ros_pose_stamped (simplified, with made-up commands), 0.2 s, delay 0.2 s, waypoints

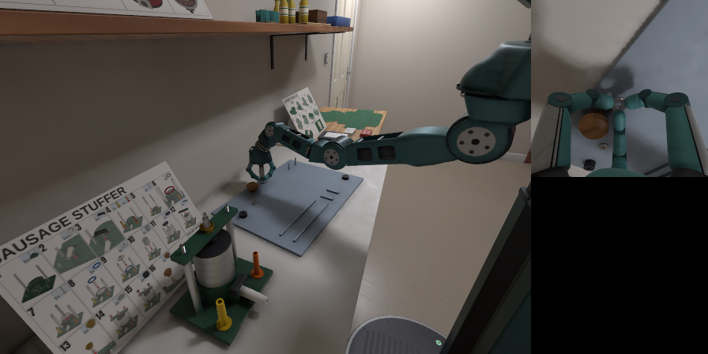R 711 -159 880, 0 0 -100, -100 -2 0, 18, tips 0 -18 136, 15 9 137, -14 8 137. Base. Camera 238 673 1414, 42 -77 -47, -89 -46 -5
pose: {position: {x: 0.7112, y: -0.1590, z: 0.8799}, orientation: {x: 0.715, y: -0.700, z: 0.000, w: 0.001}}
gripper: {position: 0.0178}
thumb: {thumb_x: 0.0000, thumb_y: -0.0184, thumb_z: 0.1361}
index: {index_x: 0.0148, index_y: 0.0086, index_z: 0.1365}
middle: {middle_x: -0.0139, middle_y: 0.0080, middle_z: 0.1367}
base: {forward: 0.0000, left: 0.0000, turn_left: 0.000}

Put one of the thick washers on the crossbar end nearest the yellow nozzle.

pose: {position: {x: 0.7051, y: -0.1322, z: 0.9158}, orientation: {x: 0.713, y: -0.701, z: -0.001, w: -0.003}}
gripper: {position: 0.0028}
thumb: {thumb_x: 0.0000, thumb_y: -0.0158, thumb_z: 0.1352}
index: {index_x: 0.0102, index_y: 0.0058, index_z: 0.1336}
middle: {middle_x: -0.0092, middle_y: 0.0052, middle_z: 0.1337}
